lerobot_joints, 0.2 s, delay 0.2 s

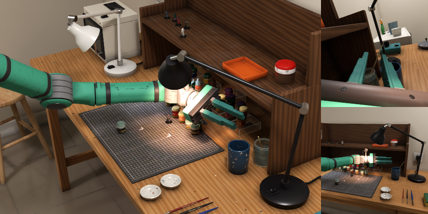R joints 10 47 67 62 45 54 117, 433 -667 894, -48 -88 -1, -81 45 -39, 32. Camera -922 -889 1752, 82 28 -51, 30 -95 -5
{"j1.pos": 10.0, "j2.pos": 47.1, "j3.pos": 67.4, "j4.pos": 61.8, "j5.pos": 45.1, "j6.pos": 54.3, "j7.pos": 117.4, "grip.pos": 25}

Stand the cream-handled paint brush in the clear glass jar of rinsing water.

{"done": true}
